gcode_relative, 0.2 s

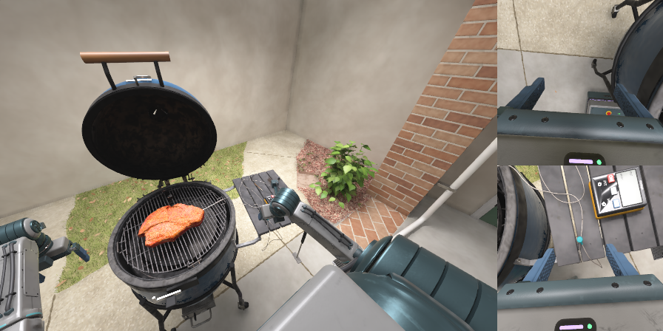R 444 -379 77, 43 -16 -89, -34 -94 0, 80. L 714 336 20, 0 0 -100, 0 -100 0, 110. Camera 127 -50 656, 67 -46 -58, -56 -83 0

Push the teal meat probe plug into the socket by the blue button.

T1 G91 G1 X0.8 Y-0.5 Z-2.3 A-0.2 B-0.8 C0.0 S80.0
